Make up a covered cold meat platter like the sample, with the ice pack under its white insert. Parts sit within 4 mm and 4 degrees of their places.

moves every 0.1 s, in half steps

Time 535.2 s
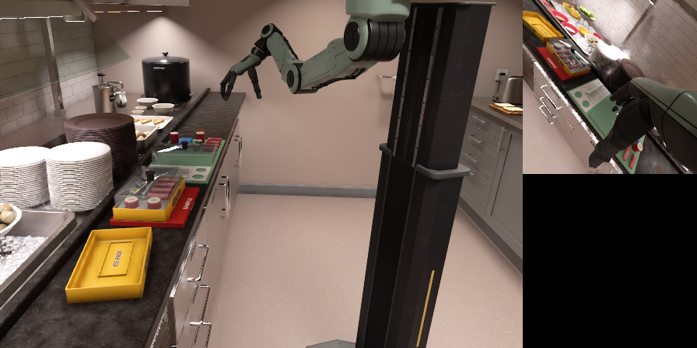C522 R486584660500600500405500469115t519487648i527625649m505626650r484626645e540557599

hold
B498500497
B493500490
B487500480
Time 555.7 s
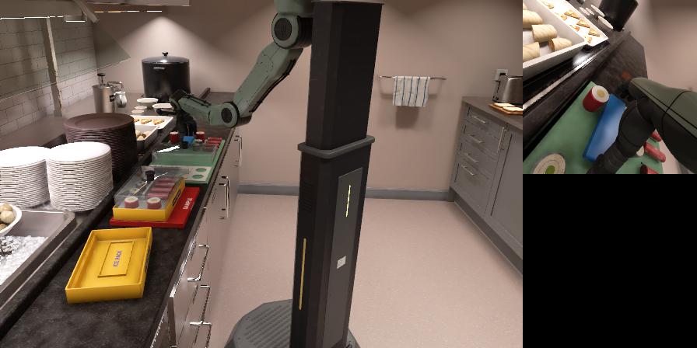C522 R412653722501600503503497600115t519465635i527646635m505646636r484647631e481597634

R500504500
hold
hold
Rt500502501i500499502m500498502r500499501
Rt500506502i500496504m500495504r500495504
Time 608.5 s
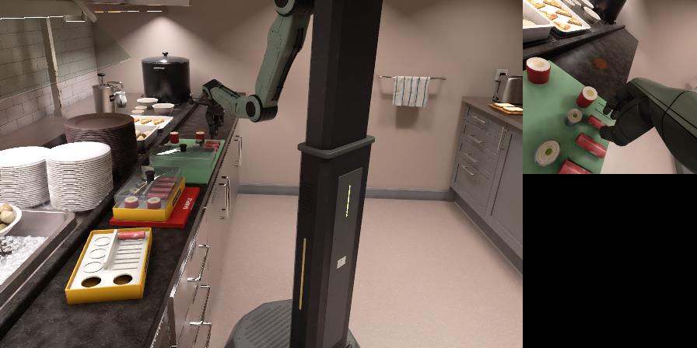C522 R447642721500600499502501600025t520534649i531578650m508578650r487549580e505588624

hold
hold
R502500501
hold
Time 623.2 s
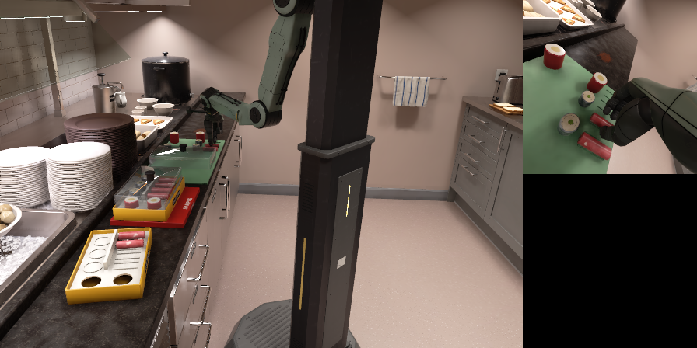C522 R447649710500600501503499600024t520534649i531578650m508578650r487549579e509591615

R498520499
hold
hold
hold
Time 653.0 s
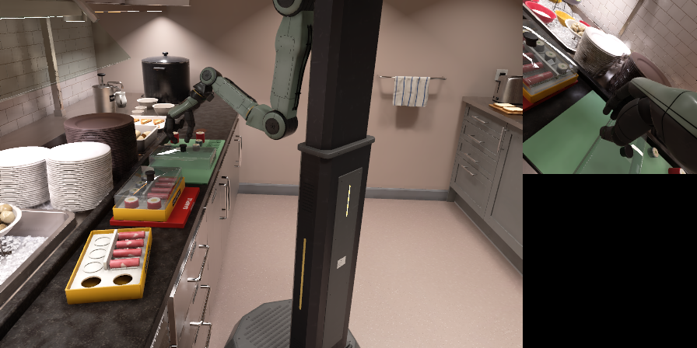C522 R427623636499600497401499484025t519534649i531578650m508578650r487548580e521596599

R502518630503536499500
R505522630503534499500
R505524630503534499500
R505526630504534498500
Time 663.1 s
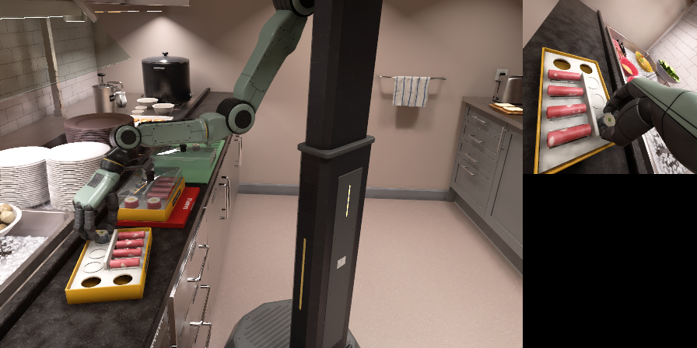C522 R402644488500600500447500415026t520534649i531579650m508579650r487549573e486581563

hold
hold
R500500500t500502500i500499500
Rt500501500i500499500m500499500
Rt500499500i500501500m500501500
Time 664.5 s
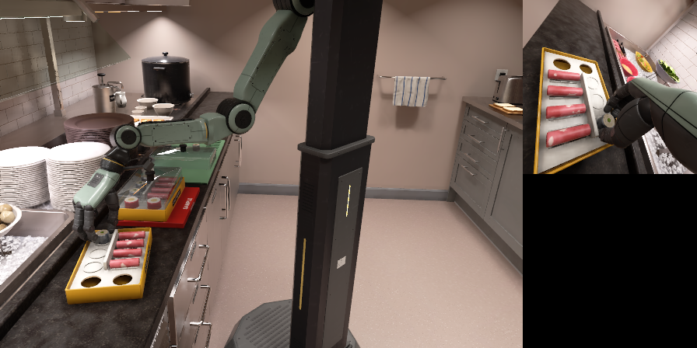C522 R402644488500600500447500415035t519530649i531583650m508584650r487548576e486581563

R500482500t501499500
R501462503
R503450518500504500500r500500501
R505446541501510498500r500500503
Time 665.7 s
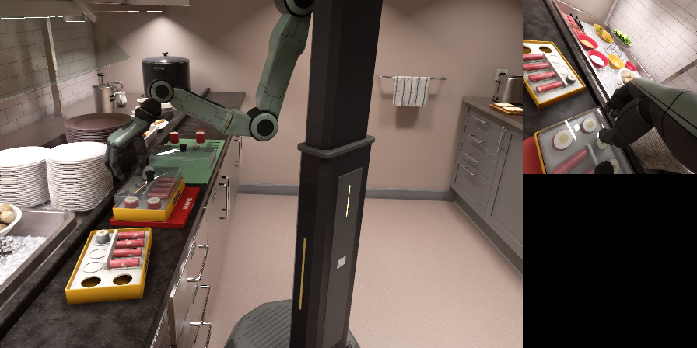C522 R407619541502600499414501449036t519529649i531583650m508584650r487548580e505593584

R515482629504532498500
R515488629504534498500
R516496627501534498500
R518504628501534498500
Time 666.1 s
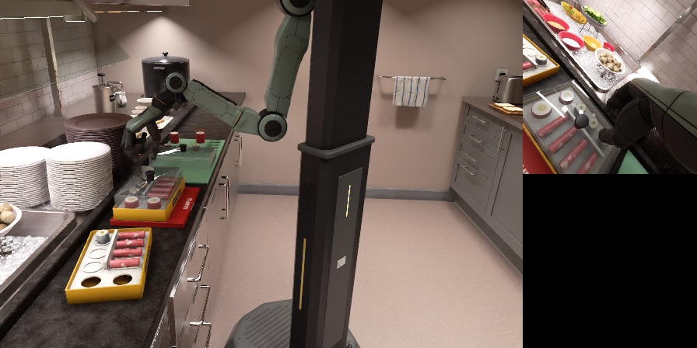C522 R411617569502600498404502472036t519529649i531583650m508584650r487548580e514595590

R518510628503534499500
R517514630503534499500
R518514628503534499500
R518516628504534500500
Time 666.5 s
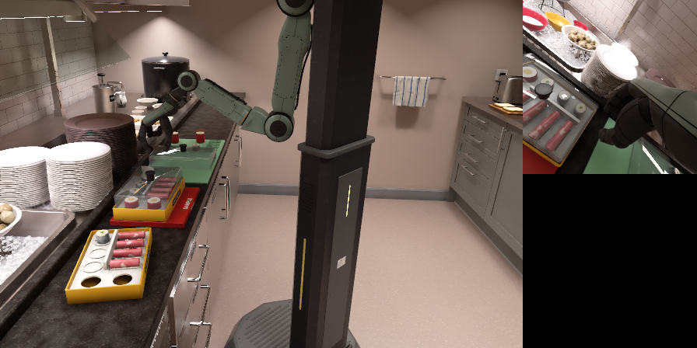C522 R415620598502600498400502498036t519529649i531583650m508584650r487548580e521596593

R518516628503534502500
R516514627502534501500
R517514630503536499500
R517514630504536500500
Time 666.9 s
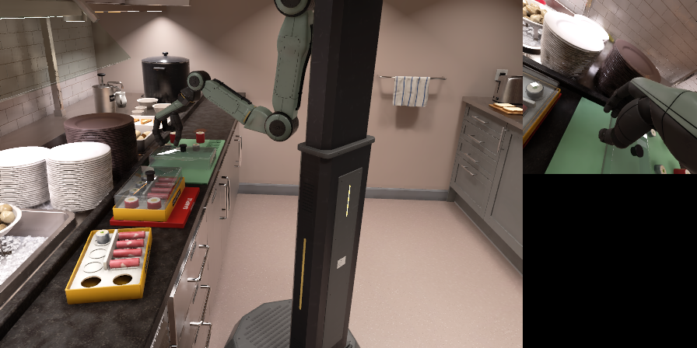C522 R418623626501600498403501524036t519529649i531583650m508584650r487548580e523596595

R518516628504534500500
R518516628503534499500
R518520628503534499500
R520526627504534500500
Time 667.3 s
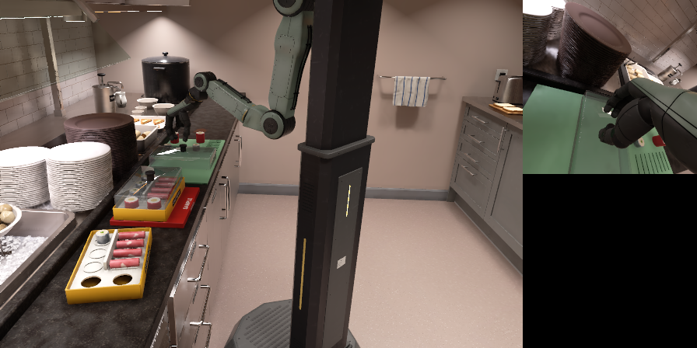C522 R422626654500600499412501548036t519529649i531583650m508584650r487548580e520596599

R520530627504534500500
R520534625503532499500
R521536623503532499500
R521538619503532499500
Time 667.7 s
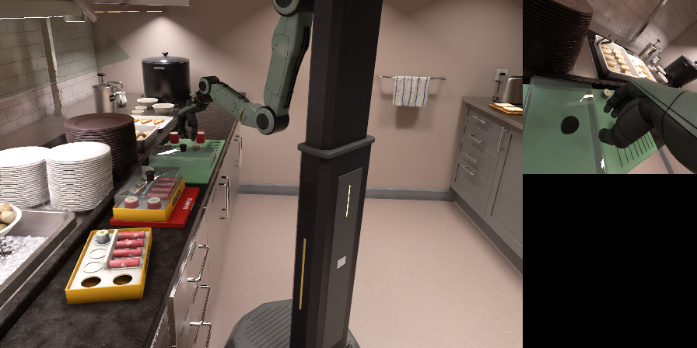C522 R427634681500600499427501568036t519529649i531583650m508584650r487548580e515594606

R520536606503528499500
R517532588503522499500
R512524564503516499500
R507516542503512499500
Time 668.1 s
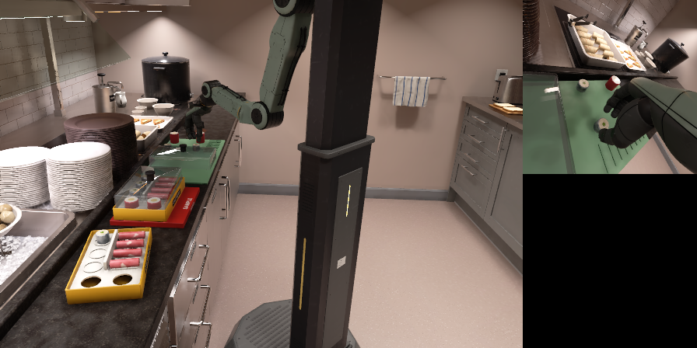C522 R430640698500600499438501578036t519529649i531583650m508584650r487548580e510592614

R504510521
R501502506502502501500
R500500500
hold
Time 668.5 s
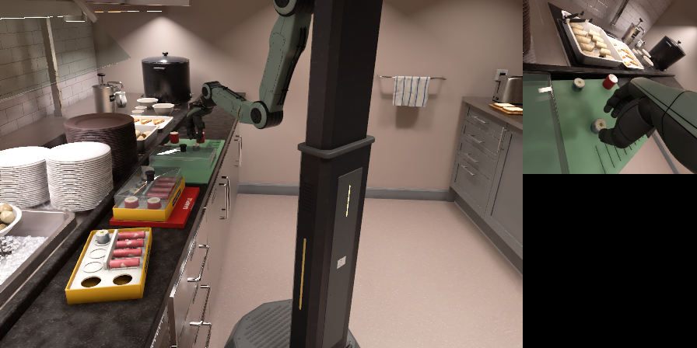C522 R431641700500600500439500579036t519529649i531583650m508584650r487548580e510592615

hold
R500512500t500499500i499501500m500501500
R498526499
R499532497i500501500
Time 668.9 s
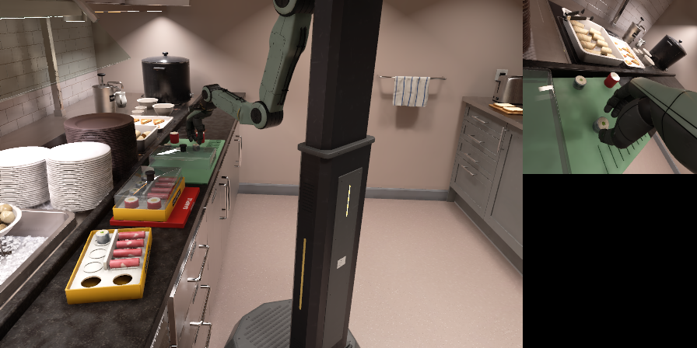C522 R430644700500600500439500579037t519528649i530584650m508584650r487548580e510592615

R499532497
R499526497
R500518500
R500510500
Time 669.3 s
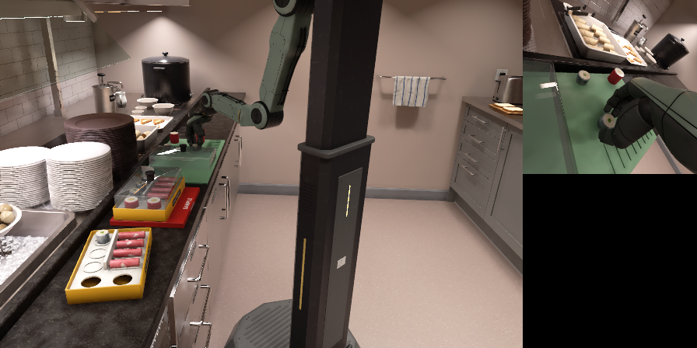C522 R430650699500600500439500579037t519528649i531584650m508585650r487548580e510592614

hold
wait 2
Rt500504500i500496500m500496500
Rt500506500i500495500m500495500
Ri500495500m500495500
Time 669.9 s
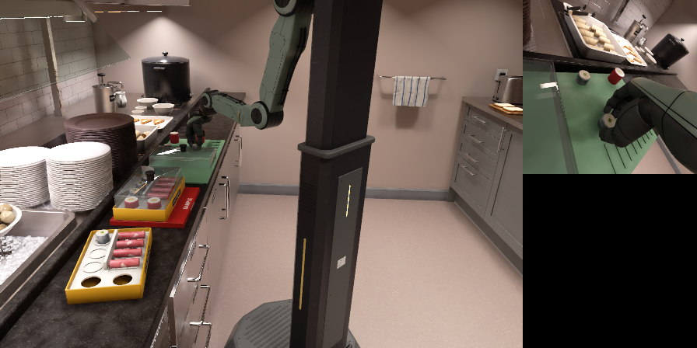C522 R430650699500600500439500579030t519532649i531580650m508581650r487548580e510592614

Rt500505500i500495500m500495500
Rt500499500i500495500m500499500
Rt500502499i500499499m500498499
Rt501506498i499499499m500498498r500500498
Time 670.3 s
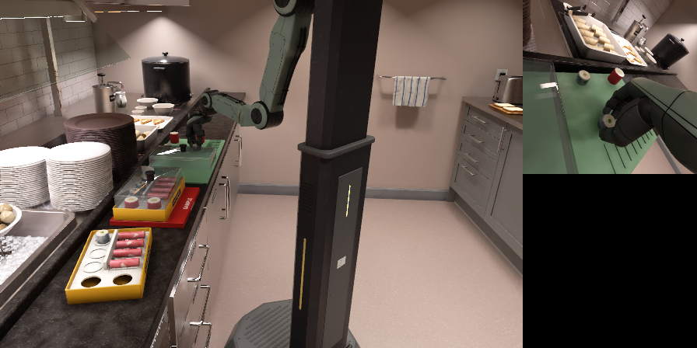C522 R430650699500600500439500579028t519532649i531578650m508579650r487548580e510592614

Rt501506499m500498499r500500496
hold
Ri500498500r500500497
Rr500501497
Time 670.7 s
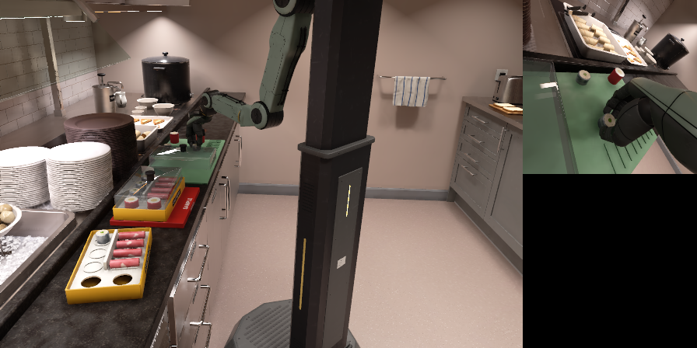C522 R430650699500600500439500579027t519533649i531579650m508580650r487548575e510592614

hold
hold
R500480500
R500458496501498498500
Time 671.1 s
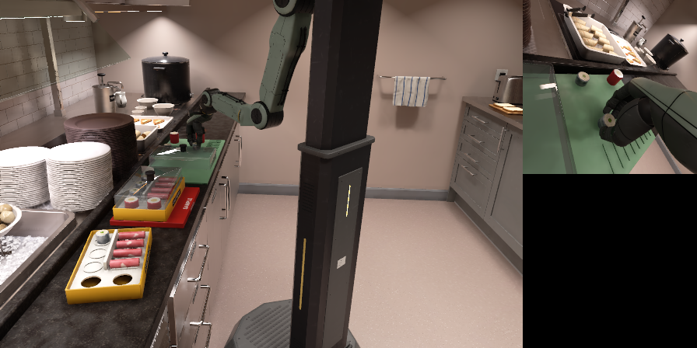C522 R430646699500600500439500579027t519533649i531579650m508580650r487549573e510592614

R496442476501492498500
R491434450500486500500
R486434419500478500500
R482440395498470499500m500497499r500500499
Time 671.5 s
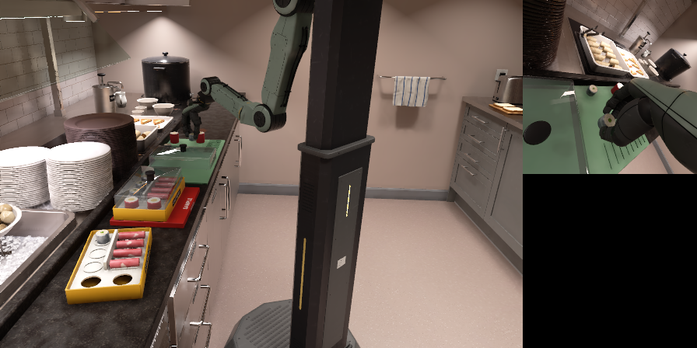C522 R428632686500600501429499571027t519533649i531579650m508580650r487549573e513593610

R480448380498466499500t500505499
R478458376498464499500
R475468372498464499500
R476474370497464501500
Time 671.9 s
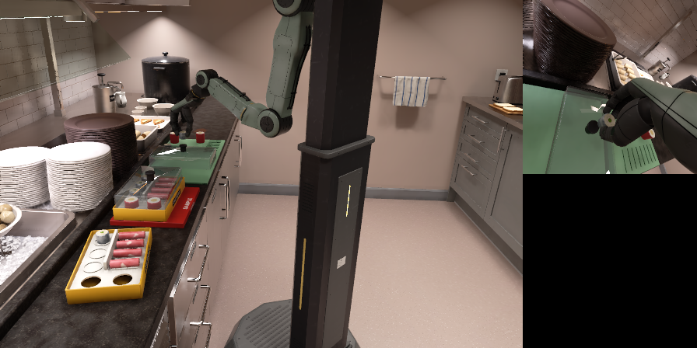C522 R423623659500600502413499550027t519533649i531579650m508579650r487549572e518595601

R477480369496464500500
R477484369497464498500
R476490368498464499500
R473492368497464501500
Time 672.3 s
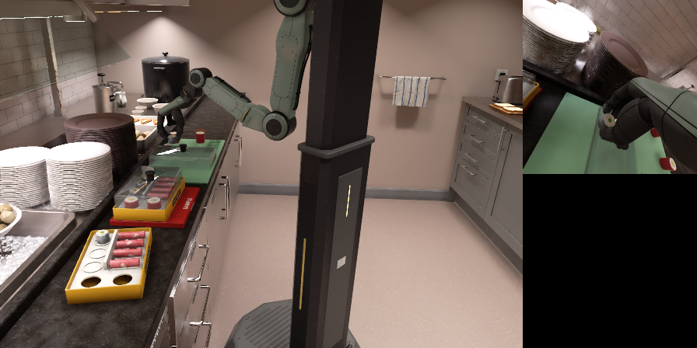C522 R418620630500600502403500525027t519533649i531579650m508579650r487549572e521596596

R476492368496464500500
R476492368496464500500
R476494368497464501500
R477496366497462501500
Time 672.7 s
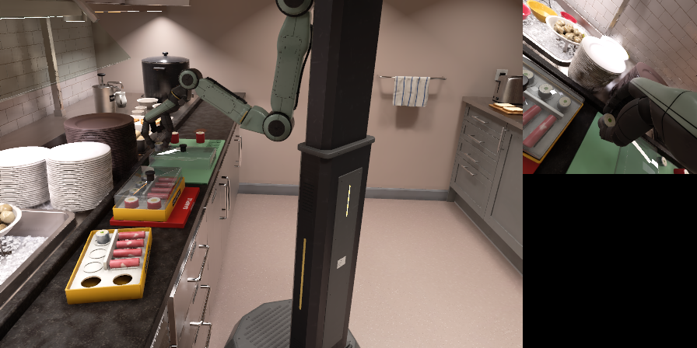C522 R413618601500600501400500497027t519533649i531579650m508579650r487549572e521596594

R478496367497462501500
R478496367497464501500
R478498367497464501500
R480498368496464500500
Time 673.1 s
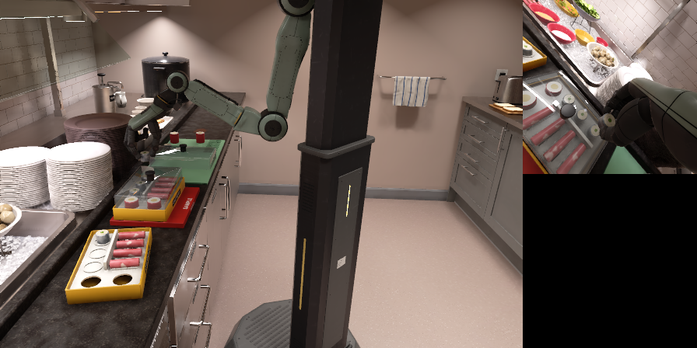C522 R408618572500600501405500470027t519533649i531579650m508579650r487549572e515595591

R483500367496464500500
R487504365497464501500
R489508364497466501500
R491510365497466501500
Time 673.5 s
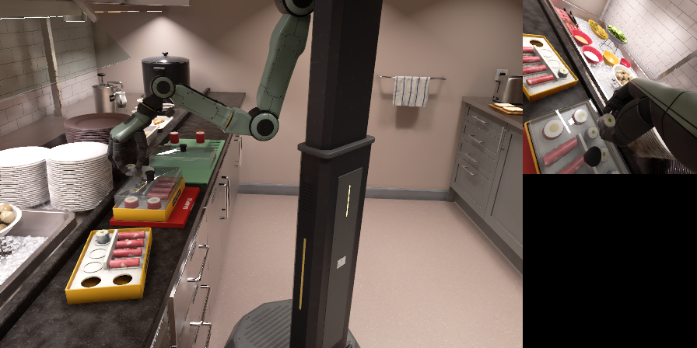C522 R405619542500600500416500446027t519533649i531579650m508579650r487549572e506593586

R493514366497464501500
R496518366497464501500
R498520365497466501500
R500522366498466499500
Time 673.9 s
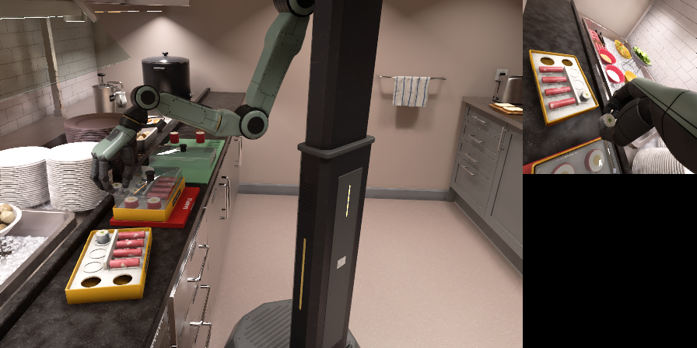C522 R404623513500600500433501426027t519533649i531579650m508579650r487549572e497589576

R500520366499466502500
R499518368499466502500
R499522375497468501500
R500524385497472501500
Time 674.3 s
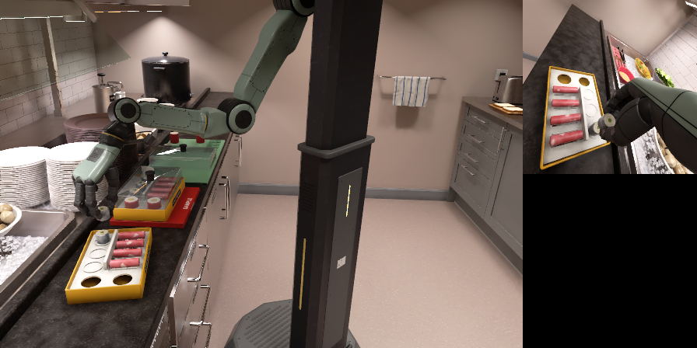C522 R404627485500600501453501412027t519533649i531579650m508579650r487549572e486581563

R502534409497478501500
R500542434497484501500
R500544465497492501500
R500538488
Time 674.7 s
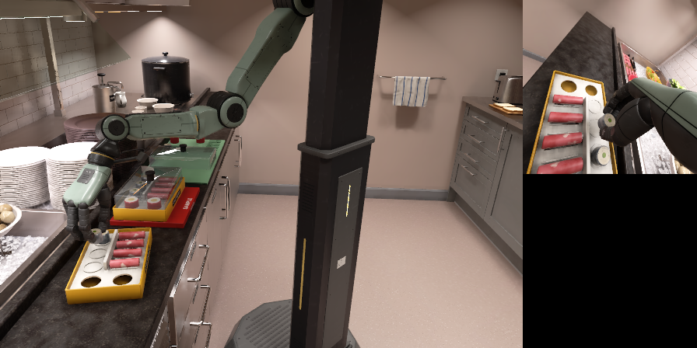C522 R404635473500600501462501408027t519533649i531579650m508579650r487549572e480574554

R502526501
R502508501499500502500
hold
R500500500
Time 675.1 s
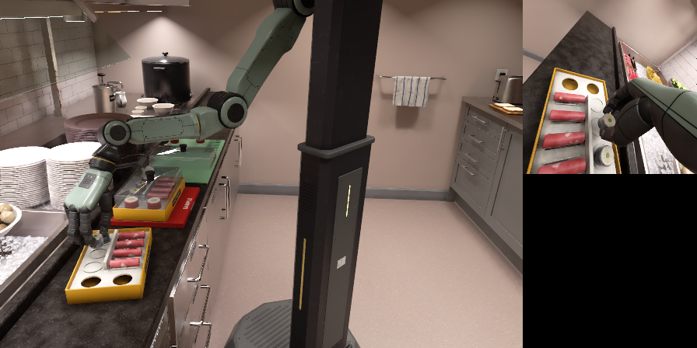C522 R404638473500600500462500407027t519533649i531579650m508579650r487549572e480575554

hold
hold
hold
R500510500
R500518500
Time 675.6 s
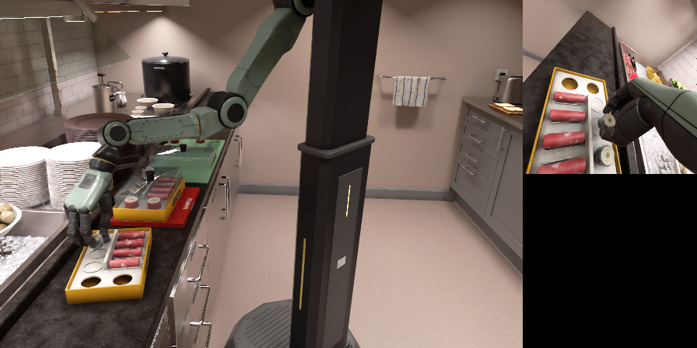C522 R404639473500600500462500408027t519533649i531579650m508579650r487549572e480575554

R502520501
R500518500
R500516500
R500512500
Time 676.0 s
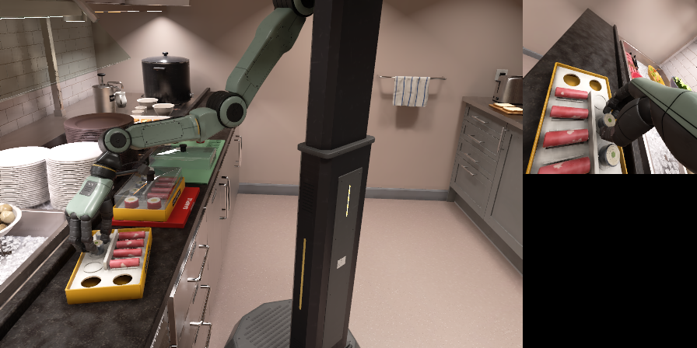C522 R404643473500600500462500408027t519533649i531579650m508579650r487549572e479574554

R500506500
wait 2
Rt500502500i500499500m500499500
Rt500499500i500499500m500499500
Ri500501500m500501500
Rt500499500
Ri500502500m500502500
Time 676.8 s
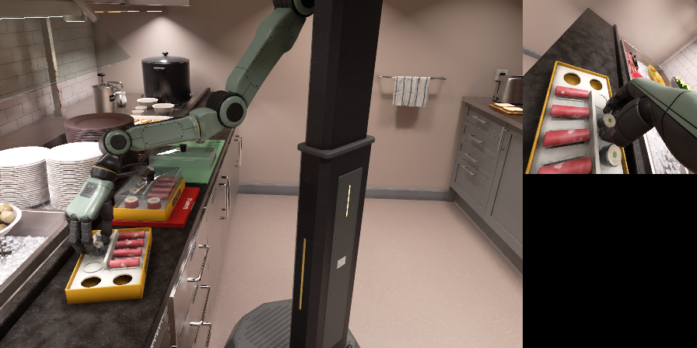C522 R404644473500600500462500408030t519532649i531580650m508581650r487549572e479574554

Rt500499500i500502500m500502500
Rt500497500i500504500m500504500
Ri500503500m500502500
Rr500499503
Rr500499505
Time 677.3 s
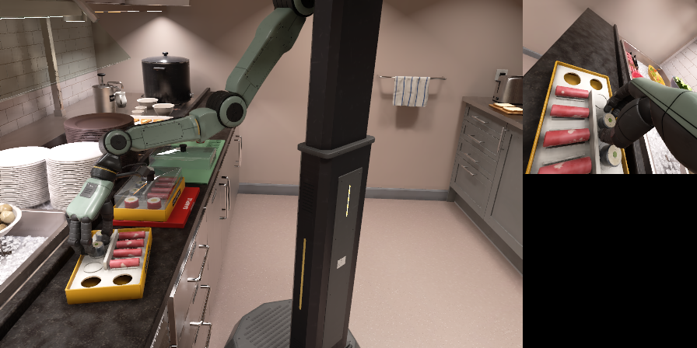C522 R404644473500600500462500408035t519529649i531583650m508584650r487549574e479574554

Rr500499506
hold
hold
R500480500r500500501
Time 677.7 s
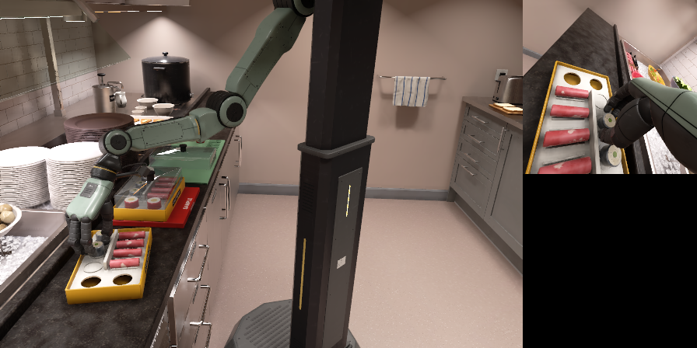C522 R404644473500600500462500408035t519529649i531583650m508584650r487548579e479574554

R501460503
R499450521500506500500
R499450544501514498500
R496454575500522496500
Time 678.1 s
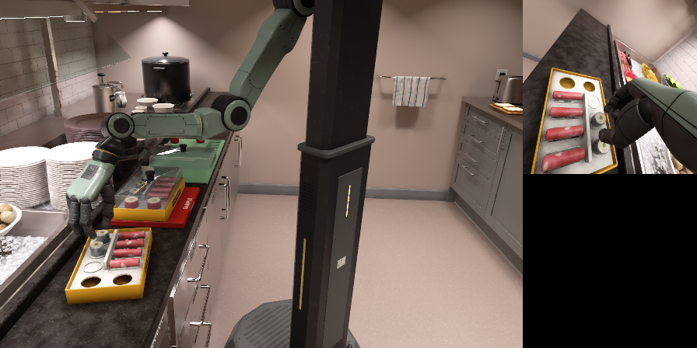C522 R404633480500600500455500410036t519529649i531583650m508584650r487548579e482578558

R492462601500530496500
R492470620500536496500
R493478627500538496500
R492482631500540496500
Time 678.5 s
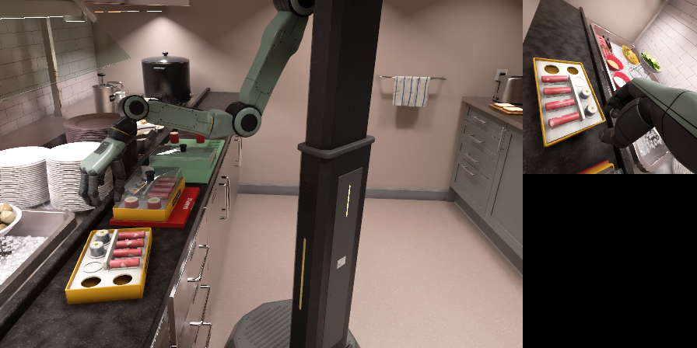C522 R402627503502600499436501423036t519529649i531583650m508584650r487548579e491586570

R493486634500540496500
R495490635502542497500
R495492635502542497500
R495494635500542496500
